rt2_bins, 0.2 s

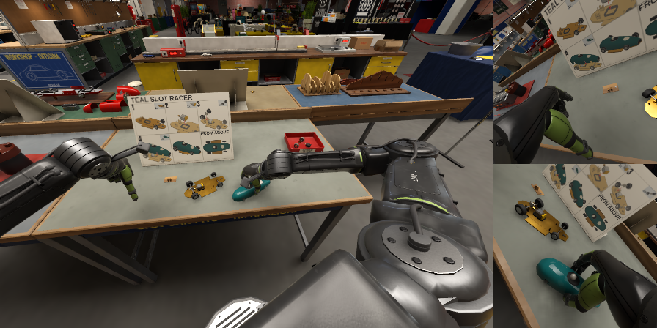R 435 -263 21, 1 0 -100, 100 7 1, 43, tips 15 17 124, 24 75 125, 7 74 125, -10 40 63, -21 39 57. L 576 103 115, -1 1 -100, -100 -3 1, 71, tips 15 13 123, 15 -103 124, 7 -44 74, -10 -40 66, -22 -39 60. Base. Head -30 43. Camera 94 -43 529, 63 -37 -69, -50 -86 0

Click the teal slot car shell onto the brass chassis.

0 130 131 143 128 128 128 184 128 129 127 128 126 127 128 126 127 128 128 127 128 128 127 128 128 128 128 128 128 66 128 128 128 128 128 128 128 128 128 128 128 128 128 128 128 128 128 128 128 128
